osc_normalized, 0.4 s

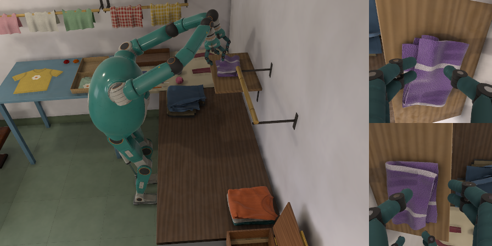R 585 -9 1221, 25 -2 -97, -97 3 -25, 52, tips 0 -35 145, 12 34 146, -12 34 147. L 639 121 1213, 28 -1 -96, 96 0 28, 40, tips 0 28 145, 12 -29 146, -12 -29 146. Base. Camera 332 -1594 2170, 2 74 -67, 100 -7 -5

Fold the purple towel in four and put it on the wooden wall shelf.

[0.000, 0.000, 0.000, 0.000, 0.000, 0.000, 0.17, 0.000, 0.000, 0.000, 0.000, 0.000, 0.000, 0.000, 0.000, 0.000, 0.133, 0.017, -0.001, 0.002, -0.114, 0.004, 0.37, 0.000, 0.011, 0.006, 0.000, 0.000, 0.000, 0.000, 0.000, 0.000, 0.000, 0.000, 0.000]
